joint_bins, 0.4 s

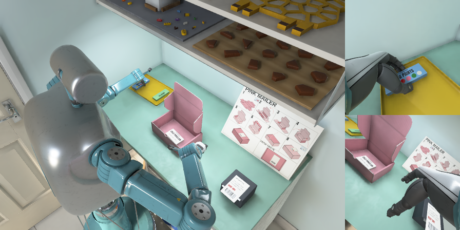R joints 74 72 -90 132 45 -49 62, 409 -219 954, -5 17 -98, 97 26 0, 93, tips 15 -8 124, 21 97 127, 4 101 125. L joints 33 22 0 62 -21 -72 106, 558 532 824, 41 9 -91, 20 -98 -1, 49, tips 15 -15 125, 21 -79 125, 4 -79 125. Torso joints 348. Base. Camera -48 -737 1962, 38 57 -73, 81 -58 -3

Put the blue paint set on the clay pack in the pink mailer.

128 128 128 128 128 128 128 247 128 128 128 128 128 128 128 128 128 128 128 128 128 128 128 128 71 128 118 126 128 135 127 128 132 127 128 128 128 128
